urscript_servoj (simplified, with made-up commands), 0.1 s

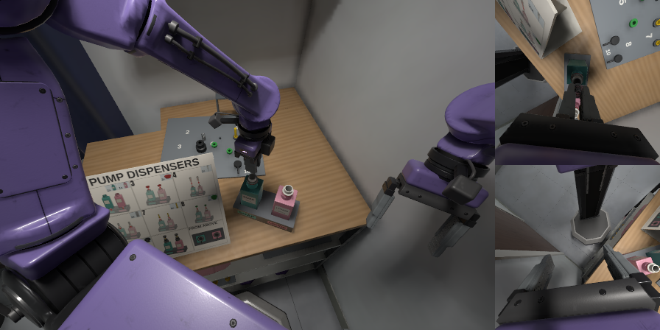R joints 162 -4 14 109 35 -97 42, 362 -146 312, -48 0 -88, 0 100 0, 94. L joints 158 11 17 121 -11 -50 -46, 425 181 230, 0 0 -100, 100 1 0, 14. Torso joints 773. Base. Head 28 54. Camera 115 34 699, 52 27 -81, 46 -89 0
right: servoj([2.8270, -0.0655, 0.2468, 1.9000, 0.6194, -1.6849, 0.7249])
right: rq_move(0)
left: servoj([2.7614, 0.1975, 0.2924, 2.1098, -0.1911, -0.8776, -0.8098])
left: rq_move(218)
set_torso([0.773])
set_base([0.000, 0.000, 0.0000])
set_head([0.4822, 0.9418])

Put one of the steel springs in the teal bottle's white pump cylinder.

right: servoj([2.8254, -0.0656, 0.2466, 1.8982, 0.6195, -1.6857, 0.7253])
left: servoj([2.7327, 0.1855, 0.2885, 2.1145, -0.2110, -0.8354, -0.8140])
left: rq_move(230)
set_base([0.000, 0.000, -0.0001])
